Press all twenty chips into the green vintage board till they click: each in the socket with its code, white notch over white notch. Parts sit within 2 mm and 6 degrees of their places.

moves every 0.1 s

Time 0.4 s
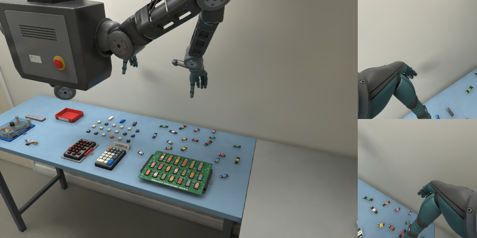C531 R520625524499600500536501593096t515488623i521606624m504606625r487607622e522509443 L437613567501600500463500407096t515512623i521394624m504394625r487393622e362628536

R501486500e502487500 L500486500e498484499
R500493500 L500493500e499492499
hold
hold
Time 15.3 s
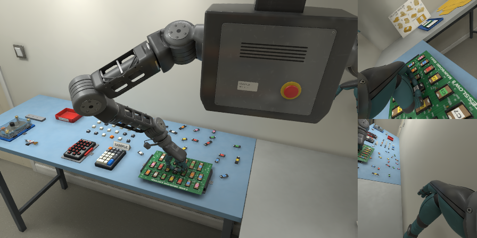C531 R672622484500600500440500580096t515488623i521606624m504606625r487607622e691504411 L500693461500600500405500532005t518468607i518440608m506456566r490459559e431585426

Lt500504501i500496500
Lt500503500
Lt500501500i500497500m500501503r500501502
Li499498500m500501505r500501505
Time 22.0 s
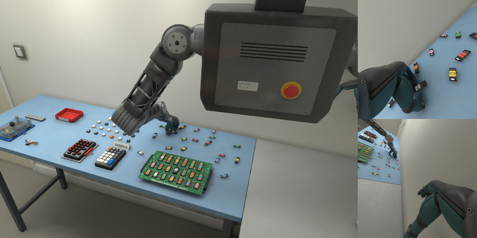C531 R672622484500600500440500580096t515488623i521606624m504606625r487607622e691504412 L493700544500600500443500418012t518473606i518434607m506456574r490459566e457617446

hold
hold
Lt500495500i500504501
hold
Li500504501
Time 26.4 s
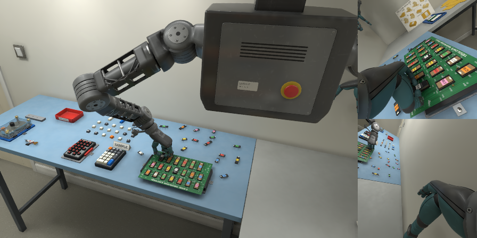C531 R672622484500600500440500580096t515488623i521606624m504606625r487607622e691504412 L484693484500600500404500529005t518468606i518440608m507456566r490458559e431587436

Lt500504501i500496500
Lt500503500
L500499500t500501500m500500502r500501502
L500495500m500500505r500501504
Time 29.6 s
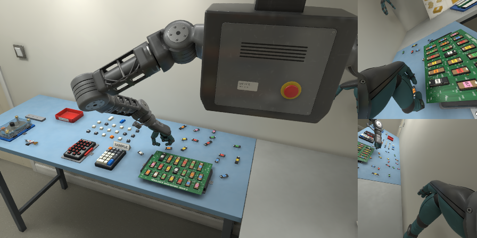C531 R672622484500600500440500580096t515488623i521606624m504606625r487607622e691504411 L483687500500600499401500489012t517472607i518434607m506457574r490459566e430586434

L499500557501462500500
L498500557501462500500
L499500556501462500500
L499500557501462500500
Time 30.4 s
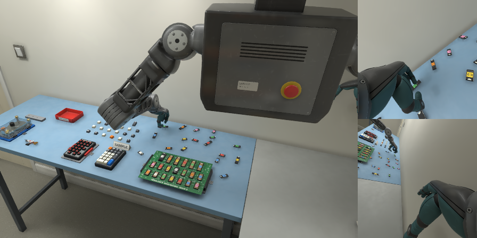C531 R672622484500600500440500580096t515488623i521606624m504606625r487607622e691504412 L481689547502600499465500406012t517473607i517434608m506457574r490459566e447609443

L499507537501475501500
L499506523501484501500
L499504513500490501500
L499502505
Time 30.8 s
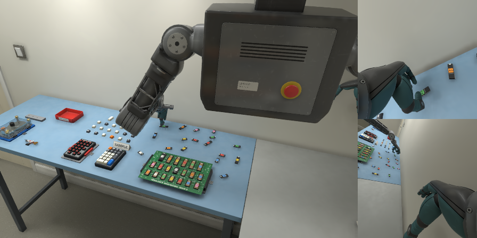C531 R672622484500600500440500580096t515488623i521606624m504606625r487607622e691504412 L481691557501600500486500401012t517473607i517434608m506457574r490459566e460618447

hold
hold
L500501500
hold
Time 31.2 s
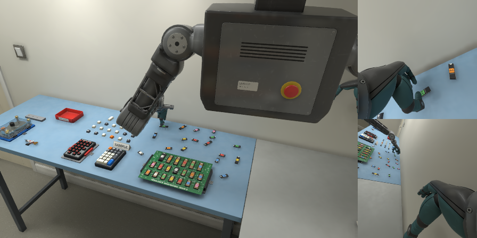C531 R672622484500600500440500580096t515488623i521606624m504606625r487607622e691504412 L481691557501600500486500401012t517473607i517434608m506457574r490459566e461619447

hold
hold
L500510500
L499519501
L500521501
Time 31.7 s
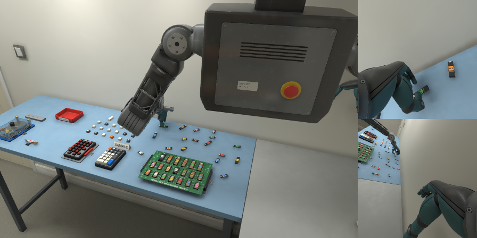C531 R672622484500600500440500580096t515488623i521606624m504606625r487607622e691504412 L481695557501600500486500401012t517473607i517434608m506457574r490459566e462619448

L500516501
L500511500500501501500
L500507499
L500503500500500500500
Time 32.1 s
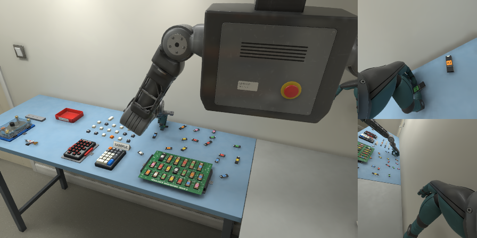C531 R672622484500600500440500580096t515488623i521606624m504606625r487607622e691504412 L481700557500600500485500401012t517473607i517434607m506457574r490459566e463620450

hold
hold
Lt500495500i500504501
hold
Li501505501
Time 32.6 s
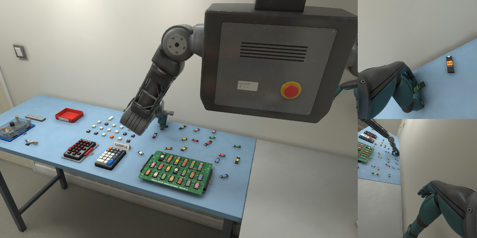C531 R672622485500600500440500580096t515488623i521606624m504606625r487607622e691504412 L481700557500600500485500401008t517470607i518436608m506457574r490459566e463620450

Li501505500
Lt501499500i501505500
Lt501502500i500501500
Lt500500499i500502499m500500499r500500499
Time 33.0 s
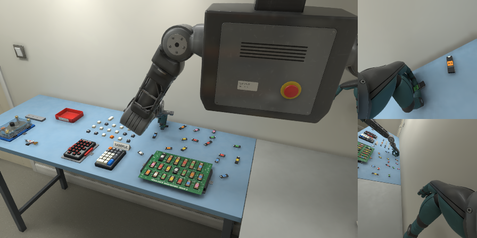C531 R672622485500600500440500580096t515488623i521606624m504606625r487607622e691504412 L481700557500600500485500401005t518468607i518440608m506457574r490459566e463620450

Lt500499498m500500497r500500497
L500498498t500497499i500504499
L500491498m500500497r500500497
L502480496496503501500m500500497r500500497
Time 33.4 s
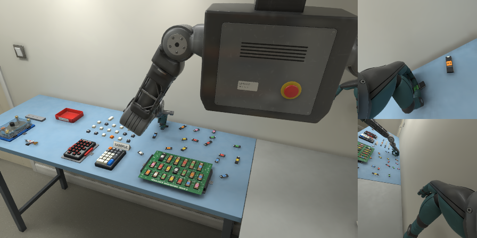C531 R672622484500600500440500580096t515488623i521606624m504606625r487607622e691504412 L481699557500600499486500401004t517468606i518441608m507457571r490459563e463620449

L506471489489508502500t500497499i500504499m500500497
L513469475482517505500m500500497r500499498
L521474458476526508500i501504498m500499498r500499498
L526482447476532511500
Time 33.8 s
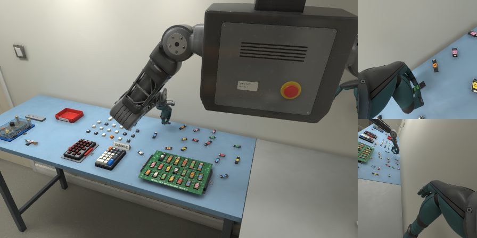C531 R672622484500600500440500580096t515488623i521606624m504606625r487607622e691504412 L486687545490597478465476410004t517468607i518441608m507456567r490459560e453613452

L528489444480533511500
L528495442485534510500
L527498441490534508500
L526499440494534505500
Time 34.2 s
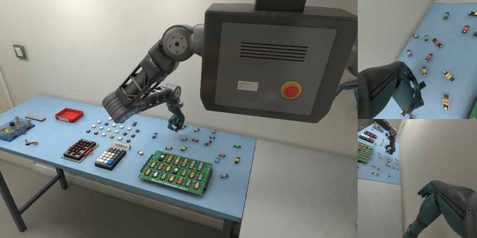C531 R672622484500600500440500580096t515488623i521606624m504606625r487607622e691504412 L496683521462587469434452443004t517468607i518441608m507456567r490458559e447608453

L526501440498534500500
L525502440501534495500
L524502440502534490500
L523504441501533484500
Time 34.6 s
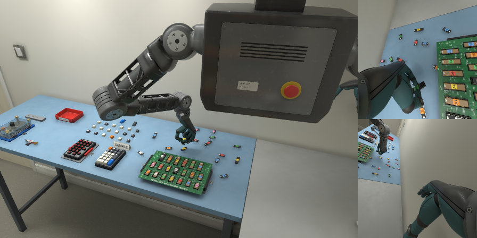C531 R672622484500600500440500580096t515488623i521606624m504606625r487607622e691504412 L507684497457590491412456482004t517468607i518441608m507456567r490458559e440601446

L522508442500533478500e480475488
L519511447498530476500
L516511456496525477500
L511510471496517481500
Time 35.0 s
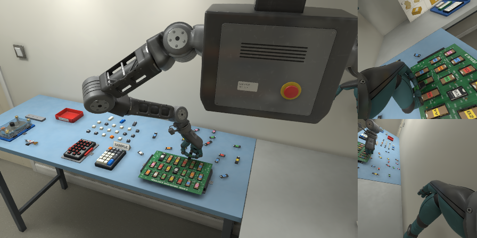C531 R672622484500600500440500580096t515488623i521606624m504606625r487607622e691504411 L516688475486599503404486524004t517468607i518441608m507456567r490458559e433592444

L506508484496510486500
L503505493497505492500
hold
hold
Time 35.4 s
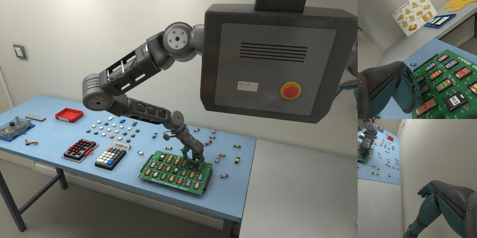C531 R672622484500600500440500580096t515488623i521606624m504606625r487607622e691504411 L519690470500600500406500534004t517468607i518441608m507456567r490458559e433592445

hold
L500500500
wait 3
L500503500
L499507500500501500500
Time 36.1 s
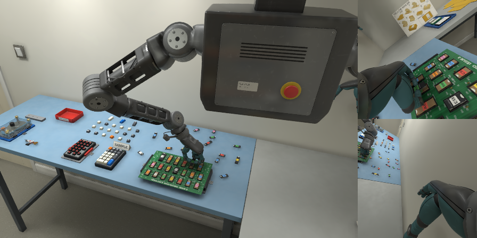C531 R672622484500600500440500580096t515488623i521606624m504606625r487607622e691504411 L519691470500600500406500533004t517468607i518441608m507456567r490458559e433592445

L500508500
L500506501
L500504501
L499502500
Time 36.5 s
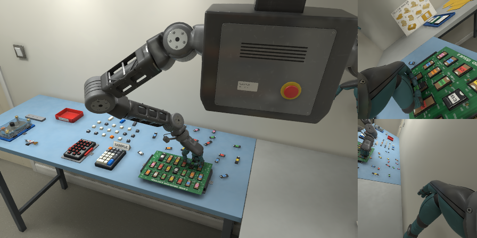C531 R672622484500600500440500580096t515488623i521606624m504606625r487607622e691504411 L519693470500600500406500534004t517468607i518441608m507456567r490458559e434594445

hold
L500501500
hold
hold
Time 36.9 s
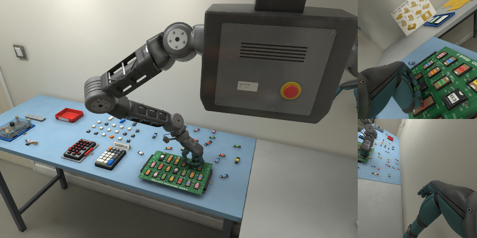C531 R672622484500600500440500580096t515488623i521606624m504606625r487607622e691504411 L519693470500600500406500534004t518468607i519441608m507456567r490458559e434594445

L500500500t500498499i500503499
Lt500499500i500501500
Lt500501500i500499500
Lt500504500i500497500
Lt500505501i500496500
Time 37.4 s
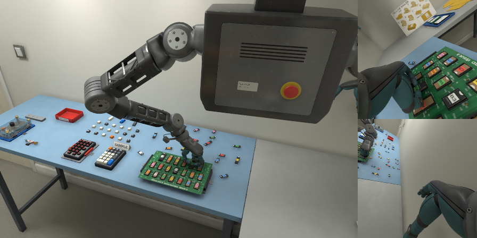C531 R672622484500600500440500580096t515488623i521606624m504606625r487607622e691504411 L519693470500600500406500534006t518469607i518440608m507456567r490458559e434594445

Lt500503500
Lt500500499i499497500m500500503r500501502
Lm500501505r500501504
L500499500m500501505r500501505
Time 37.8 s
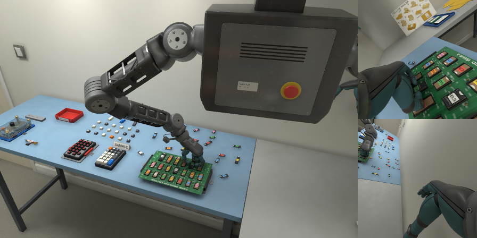C531 R672622484500600500440500580096t515488623i521606624m504606625r487607622e691504411 L519693470500600500406500534010t518471606i517435608m507456570r490459562e434594445

L500494500m500500504r500500504
L500490500r500500503
L500492500m500500502
hold
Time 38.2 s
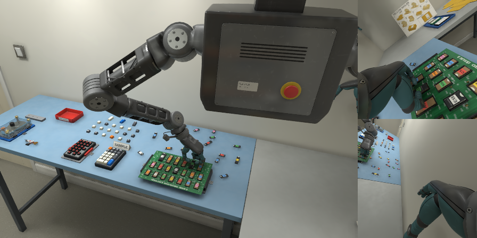C531 R672622484500600500440500580096t515488623i521606624m504606625r487607622e691504411 L518690470500600500406500534010t518471606i517435608m507456573r490460565e433592445

hold
hold
Lt500495500i501505500
L499501500
Li501505500
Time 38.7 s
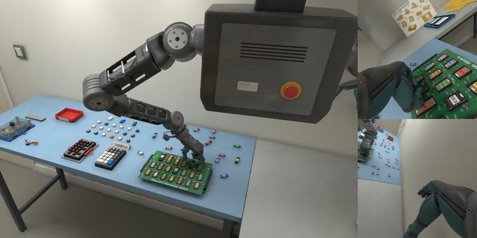C531 R672622484500600500440500580096t515488623i521606624m504606625r487607622e691504411 L519690470500600500406500534005t518468606i518439608m507457574r490460566e433592445

L499501500t500498500i500505500
L499502500i500504500
L500503500t500498500
L500507500t500497500
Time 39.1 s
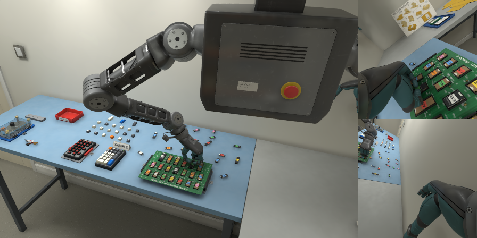C531 R672622484500600500440500580096t515488623i521606624m504606625r487607622e691504411 L518691470500600500406500534000t518466606i518443608m507457574r490460566e433592445

L500510500t500497500
L500511500t500501500i500502500
L499512500500500500500t501498499i501505499m500500498r500500499
Lt501494497i501508497m500500497r500500497
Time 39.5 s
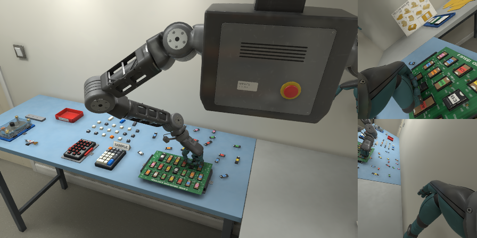C531 R672622484500600500440500580096t515488623i521606624m504606625r487607622e691504412 L519693470501600499406501534000t518464604i519446605m507457573r490460565e434594445

Lt501491497i502509497m500500497
L497510500i501507498m500500497r500500497
Lm500500497r500500497
L496507499t500495500i499505500
